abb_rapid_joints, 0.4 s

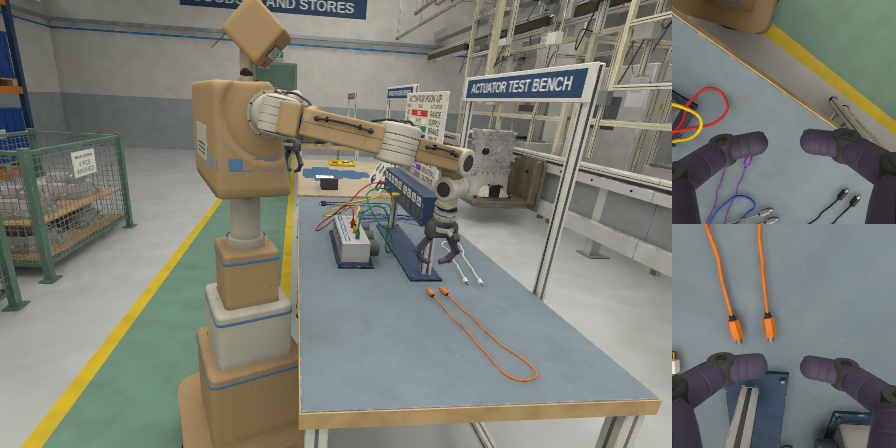R joints 80 51 -92 64 -74 5 -59, 435 -443 120, 4 13 -99, -95 32 0, 22, tips 0 -20 130, 0 19 130. L joints 113 61 -110 127 -83 9 82, 303 358 240, 0 0 -100, -29 96 0, 22, tips 0 19 130, 0 -19 131. Torso joints 594. Base. Camera -275 -1172 550, 44 84 -32, 89 -45 5
T_ROB_R: MoveAbsJ [79.6,51.0,-91.7,63.5,-73.9,5.2,-58.9], vmax, fine, tool0;
T_ROB_R: g_MoveTo 21.9;
T_ROB_R: Set_thumb [0.0,-19.7,129.8];
T_ROB_R: Set_index [0.0,18.8,130.4];
T_ROB_L: MoveAbsJ [113.3,61.1,-110.0,127.2,-83.3,8.8,81.8], vmax, fine, tool0;
T_ROB_L: g_MoveTo 21.8;
T_ROB_L: Set_thumb [0.0,19.4,130.2];
T_ROB_L: Set_index [0.0,-18.9,130.5];
Set_torso [593.9];
Set_base [0.0,0.0,0.0];

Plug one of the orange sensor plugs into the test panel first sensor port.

T_ROB_R: MoveAbsJ [79.6,51.1,-91.6,64.1,-74.0,4.9,-58.4], vmax, fine, tool0;
T_ROB_R: Set_thumb [0.0,-20.3,129.8];
T_ROB_L: MoveAbsJ [113.3,61.4,-110.0,127.1,-83.3,8.8,81.4], vmax, fine, tool0;
T_ROB_L: Set_thumb [0.0,19.8,130.3];
T_ROB_L: Set_index [0.0,-19.5,130.8];
Set_base [-1.6,-28.6,2.2];
